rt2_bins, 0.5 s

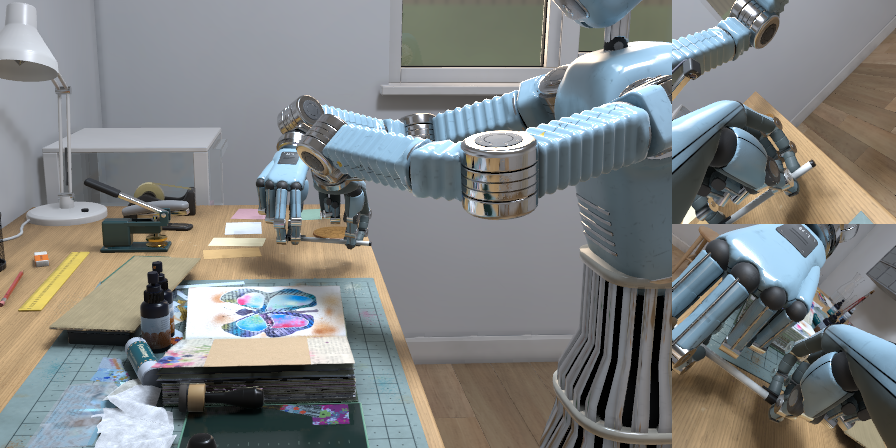R 641 -34 60, 2 0 -100, 21 98 0, 5, tips 16 75 126, 26 96 127, 7 97 127, -9 64 58, -22 62 51. L 535 -15 58, 0 0 -100, 22 98 0, 2, tips 16 -78 126, 26 -96 126, 7 -96 126, -10 -65 58, -22 -62 51. Camera 635 1281 406, -5 -97 -24, -100 5 0

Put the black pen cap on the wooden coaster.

0 158 110 130 128 127 126 255 128 128 128 128 128 128 128 128 128 128 128 128 128 128 128 128 128 128 128 128 128 255 128 128 128 128 128 128 128 128 128 128 128 128 128 128 128
